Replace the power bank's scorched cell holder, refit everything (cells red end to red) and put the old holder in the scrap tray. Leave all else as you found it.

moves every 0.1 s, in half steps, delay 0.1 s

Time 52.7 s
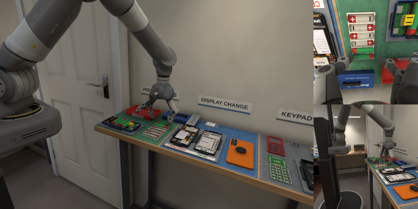C520 R505588448498600502420497559073t500451675i530623658m500547678r470625657e449461393

R403482502500574500500i500501499r500502498
R403488502499576502500
R403494502499576502500
R405496502499576502500
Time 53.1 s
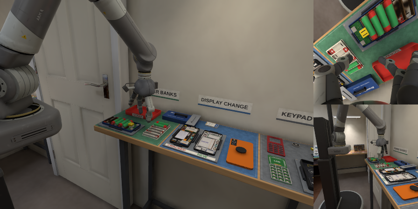C520 R484584449499600503464497593074t500450675i530624657m500547678r470623659e433450396

R404498504499576502500
R405504502499576502500
R405512502499572502500
R413518503499566502500
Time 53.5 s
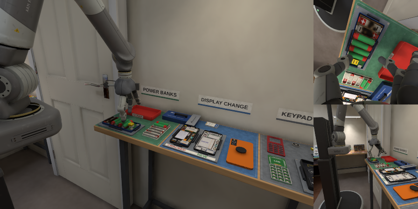C520 R463585450501600503522497598074t500450675i530625657m500547678r470623659e417442401

R445528501500544500500
R479534501500520500500
R497524501
R500508500
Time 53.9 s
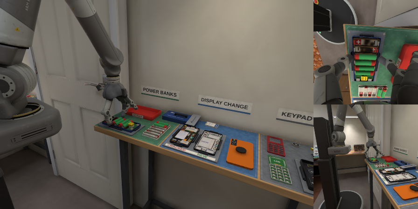C520 R453591450502600502548497588074t500450675i530625657m500547678r470623659e413441404

R501498498502500501500
hold
R500500500
Rt500504501m500496501r500502498
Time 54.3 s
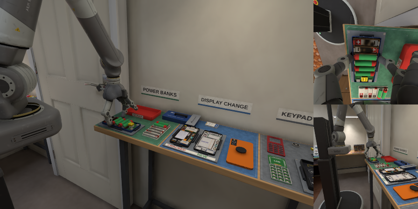C520 R453591450501600503548497588074t500450675i530625657m500547678r470623659e414442404

Rt500505501m500495501
Rt500505500
Rt500505500m500495500
Rt500501500m500495500
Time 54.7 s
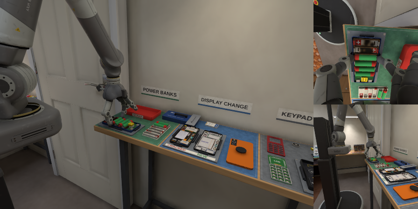C520 R452591450501600503548497588065t500454676i530625657m500543678r470622660e414442404

Rm500499500
Rt500505499i500499501m500493498r500502498
Rt500512498i500494505m500483496r500499501
Rt500518496i500493506m500474493r500495504
Ri500493506r500492506
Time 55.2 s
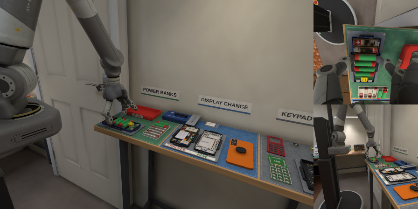C520 R453591450501600503548497588061t500456676i530623658m500540678r470621660e414442404

Rt500517497i500492506m500473494r500491507
Ri500492506m500473493r500492506
R500496500i500492506r500492505
R500478500i500492505r500496503
